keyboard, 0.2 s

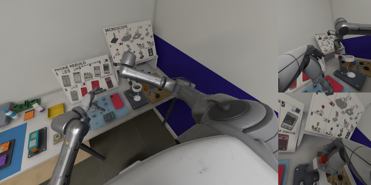R -64 535 620, -2 100 -1, 13 1 99, 26, tips 15 31 134, 26 72 135, 7 74 135, -11 44 64. L -215 519 372, 48 73 48, 9 50 -86, 104, tips 9 10 133, 25 -112 135, 7 -113 135, -11 -113 131. Base. Head -29 50. Camera 741, 0 77 64, 100 0 0

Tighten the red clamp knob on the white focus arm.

R> e6 thumb 0 -1 -1 index -1 2 0 middle 1 1 0
